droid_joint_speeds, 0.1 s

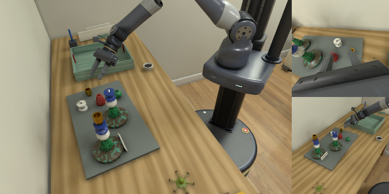R joints 57 58 70 74 43 72, 535 -457 128, 80 -3 -60, -4 -100 -1, 47. Torso joints 541. Base. Camera 982 221 663, -57 -49 -66, -61 79 -6

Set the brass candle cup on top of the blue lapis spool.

[0.08, 0.37, -0.41, 0.01, 0.06, 0.00, 0.58, 0.001, 0.000, 0.000, 0.00]
